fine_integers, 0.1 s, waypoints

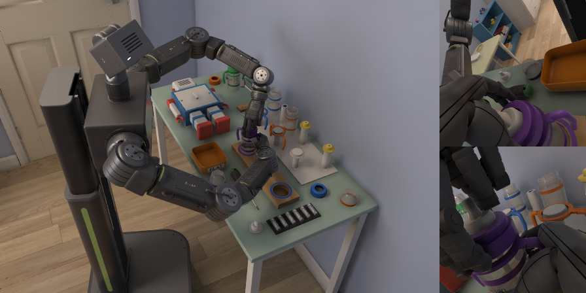R 484 179 72, -59 68 -42, 76 66 0, 50, tips 12 6 104, 18 68 105, 4 70 106, -10 69 102, -23 65 92. L 483 179 134, 0 0 -100, 45 89 0, 73, tips 13 3 105, 20 -82 105, 5 -82 105, -8 -34 52, -18 -32 47. Base. Camera 241 -1026 1147, 8 74 -67, 99 -10 0
48351,17874,7209,-8531,-18655,-5395,5024,1170,630,10438,1797,6823,10508,379,7004,10554,-1006,6863,10238,-2340,6453,9174,48250,17948,13431,7323,30548,8,7252,1297,293,10488,1987,-8228,10529,524,-8210,10533,-835,-3364,5222,-1762,-3236,4698,0,0,0

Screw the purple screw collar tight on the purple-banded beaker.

48318,17871,7203,-8522,-18646,-5399,3626,1143,3445,9958,1720,5365,10254,348,5840,10349,-1045,6529,10156,-2334,6437,9175,48318,17966,13442,538,31421,-6,7287,1303,298,10490,1976,-8239,10527,522,-8183,10535,-835,-3364,5422,-1780,-3280,4918,33,7,4
